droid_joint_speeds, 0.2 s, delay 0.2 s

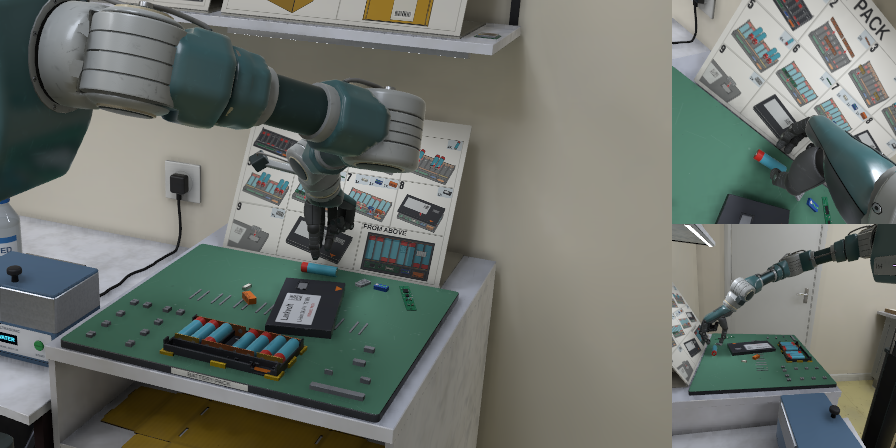R joints 68 37 -94 77 45 -42 55, 661 -141 64, 0 1 -100, 99 11 0, 30, tips 15 24 124, 24 70 126, 7 70 125, -10 40 66, -22 39 60. Torso joints 834. Base. Camera -780 -726 677, 88 34 -34, 37 -93 4

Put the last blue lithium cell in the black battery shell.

[-0.02, -0.02, 0.00, -0.04, -0.01, 0.02, 0.00, 0.68, 0.000, 0.000, 0.000, 0.000, 0.000, 0.000, 0.000, 0.000, 0.000, 0.000, 0.000, 0.000, 0.000, 0.000, 0.000, 0.000, 0.000, 0.000, 0.00]
